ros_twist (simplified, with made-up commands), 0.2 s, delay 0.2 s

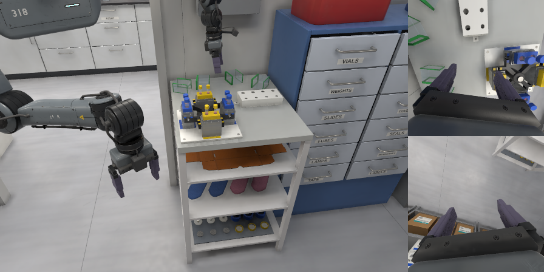R 463 14 132, 0 0 -100, 0 100 0, 94. L 95 612 191, 12 11 -99, 70 -71 0, 86. Base. Camera 1000 -174 679, -64 49 -59, 62 79 -1

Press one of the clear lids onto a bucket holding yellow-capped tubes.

right_twist: {linear: {x: 0.000, y: 0.000, z: 0.000}, angular: {x: 0.00, y: 0.00, z: 0.00}}
right_gripper: {position: 0.094}
left_twist: {linear: {x: -0.097, y: 0.124, z: -0.047}, angular: {x: 0.16, y: -0.06, z: 1.42}}
left_gripper: {position: 0.086}
cmd_vel: {linear: {x: 0.000, y: 0.000}, angular: {z: 0.00}}
